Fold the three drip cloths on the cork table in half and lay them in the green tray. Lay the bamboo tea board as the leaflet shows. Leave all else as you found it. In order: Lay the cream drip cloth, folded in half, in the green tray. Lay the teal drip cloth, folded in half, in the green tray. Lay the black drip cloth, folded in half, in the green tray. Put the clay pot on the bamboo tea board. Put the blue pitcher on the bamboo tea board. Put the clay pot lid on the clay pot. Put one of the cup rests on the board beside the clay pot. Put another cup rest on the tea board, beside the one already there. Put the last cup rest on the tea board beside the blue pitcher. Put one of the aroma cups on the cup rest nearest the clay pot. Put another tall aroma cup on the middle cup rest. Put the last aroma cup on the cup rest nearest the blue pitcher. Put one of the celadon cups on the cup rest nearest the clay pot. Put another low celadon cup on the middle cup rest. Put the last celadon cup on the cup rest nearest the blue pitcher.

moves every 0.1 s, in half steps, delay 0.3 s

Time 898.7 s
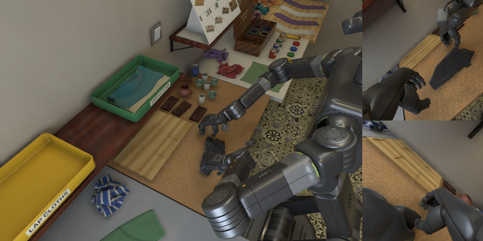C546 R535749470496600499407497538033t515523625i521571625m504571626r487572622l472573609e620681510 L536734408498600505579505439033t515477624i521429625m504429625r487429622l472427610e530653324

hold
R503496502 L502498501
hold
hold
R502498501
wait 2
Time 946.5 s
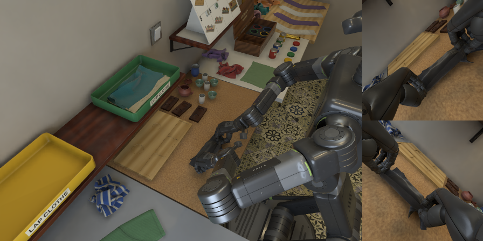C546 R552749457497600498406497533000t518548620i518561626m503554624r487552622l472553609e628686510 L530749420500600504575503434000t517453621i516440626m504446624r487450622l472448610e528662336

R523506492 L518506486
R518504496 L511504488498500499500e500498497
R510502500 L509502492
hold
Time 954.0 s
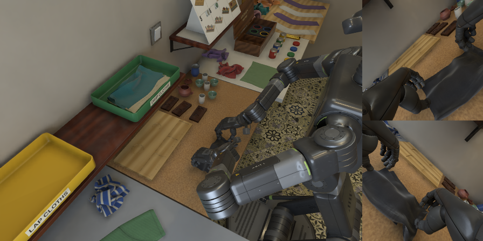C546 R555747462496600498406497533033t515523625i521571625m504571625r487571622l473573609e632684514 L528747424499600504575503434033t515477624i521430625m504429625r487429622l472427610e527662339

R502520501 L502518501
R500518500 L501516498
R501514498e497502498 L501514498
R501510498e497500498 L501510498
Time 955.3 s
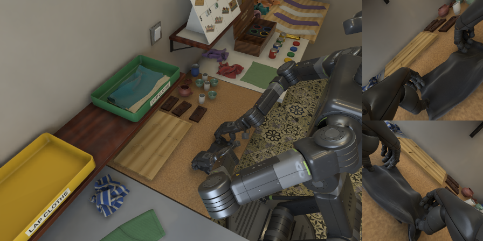C546 R555753461496600498406497533033t514523624i521571625m504571625r487571622l473573609e632686512 L529753424499600504575503434032t514477624i521430625m504430625r487429622l472427610e528665341

Rt502517496i500492498m500496498 Lt502485497i500508499m500505499
Rt503527492i500487496m500493498l500496500 Lt503478494i500511497m500506498r500505500
Rt504530490i500486496m500492498r500497500l500497500 Lt503477493i500510497m500506498l501502499
Ri500490497m500493499r500497500l500497500 Lt502482494i499509498m500506499r500503500l501503500
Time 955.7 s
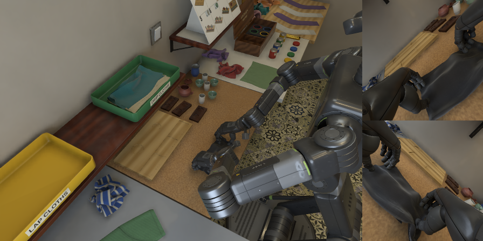C546 R555753461496600498406497533030t514524624i521568625m504569625r487568622l472570609e632686512 L529753424499600504575503434029t514476624i521432625m504431625r487433622l472431610e528665341

Rt501506499i499494499r500496500l500496500 Lt500496499i500504500m500503500r500503500l500503500
Rt500499502i499496500m500498501r500496500l500496500 Lt500502502i500501501r500504500l500504500
Rt499496503i500497500r500496500l500496500 Lt500504502i500500501m500501501r500504500l500504500
Rt499494503i500498500r500496500l500496500 Lt499505503i500499501
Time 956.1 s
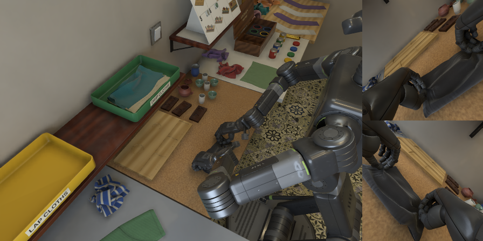C546 R555754462495600499406496533000t517547618i521560623m504562623r487563622l472565609e632686511 L528754424499600504575504434001t516456619i521442623m504438623r487437622l473435609e528665341

Rt499494502r500498500l500498500 Lt499505502m500500501
Rt499491502i500502501m500502501r500502500l500502500 Lt499507502i500497501m500498501r500498500l500498500
Rt499489503i500505502m500503502r500505500l500506500 Lt499510503i500494502m500497501r500495500l500495500
Rt500489503i500506502m500504502r500506500l500506500 Lt499510503m500497501r500494500l500494500
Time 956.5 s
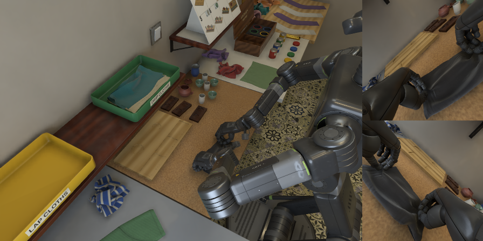C546 R555754461495600499406496533001t516543621i521558624m504560624r487559622l472560609e632686511 L528754424499600505575504434004t516459621i521442624m504439624r487442622l473440609e528665341

Ri500504502m500502502r500502500l500502500 Lt499508503i500496502m500499501r500498500l500498500
Rt500492503 Lt499508502i500497501
Rt500498501i500499500r500495500l500495500 Lt499504501i500499500r500505500l500505500
Rt501509498i500494498m500497499r500493500l500493500 Lt500495499i500504499m500502499r500507500l500507500
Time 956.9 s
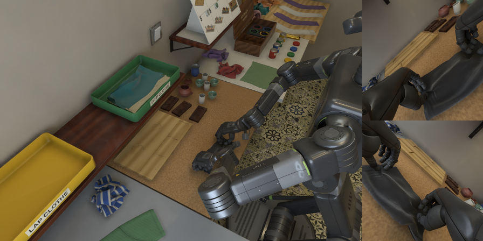C546 R555754461495600499406496533010t515536623i521561625m504562625r487563622l472566609e632686512 L529753424499600505575504434010t516463623i521440625m504438625r487437622l473435609e528665341

Rt502517494i500489496m500495498 Lt501488496i500508497m500504498
Rt502515495i500491497 Lt501484494i500509497m500505498
Rt502517492i500491496m500494498 Lt503479490i500512495m500506498
Rt502516492i499490496r500499500l500499500 Lt503479490i499512495m500505498
Rt503521489i499487495m501494498 Lt503477488i499514495m500505498
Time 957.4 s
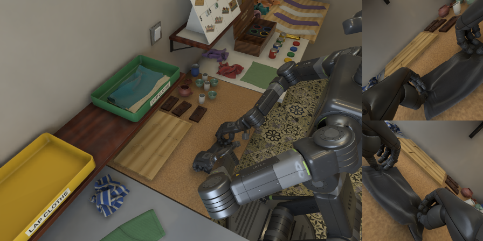C546 R555754461495600499406496533001t516542622i521556624m504560624r487557622l472559610e632686512 L529754424499600504575504434004t516460622i521442624m504440624r487443622l472441610e528665341

R503504500t503521489i499486495m501494498r500499500l500498500 Lt503476487i499515494m501505498l500501500
Rt503521488i499485494m501493497r500498500 Lt503476487i499516494m501506498r500501500
Rt502521488m500492497l501498500 Lt504476487r500502500l500502500
Ri499484493r500498500l501498500 Lt504476487i498517493m500506498
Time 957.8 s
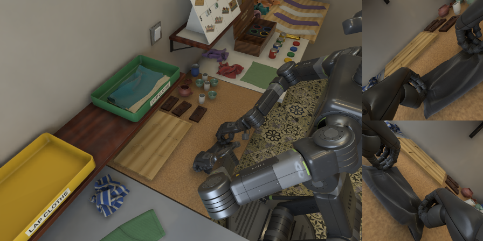C546 R555754461495600499406496533000t516547620i521555624m504557623r487556622l472558609e632686511 L529754424499600505575504434000t516456621i521443624m504443623r487444622l472442609e528665341

Lm500506498r500502500l500502500
Rt503521488r500499500 Li500518492m500507497
Rm501492497r500499500 Lt505476487
Rt503521488
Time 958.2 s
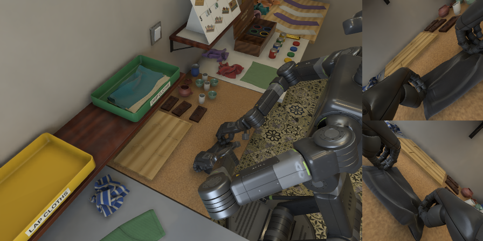C546 R555754461495600499406496533000t516548620i521555624m504556623r487554622l473555610e632686511 L529754424499600505575504434000t515454620i520443625m504444623r487446622l472444610e528665341

Rl500499500
Li495517493r500501500
hold
hold
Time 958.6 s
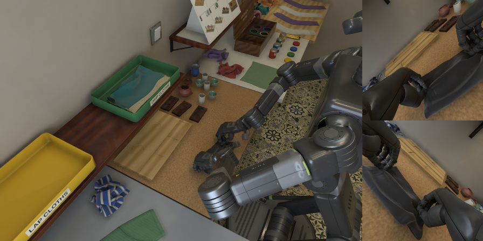C546 R555754461495600499406496533000t516549620i524553624m504556624r487552622l473555609e632686511 L528754424499600505575504434000t516453620i524444624m504444624r487447622l472445609e528665341

Rt503521488r500499500 Li500519492
Ll500501500
Lm501507497
Lt504477487i494516493
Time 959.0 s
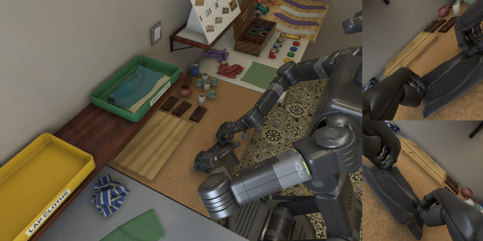C546 R555754461495600499406496533000t515552619i524552623m504555623r487552622l473554609e632686511 L529753425499600505575504434000t513453620i519443625m503444624r487448622l472445609e528665341

Lm501508497
hold
Li496518493
Lt505478488i497518492
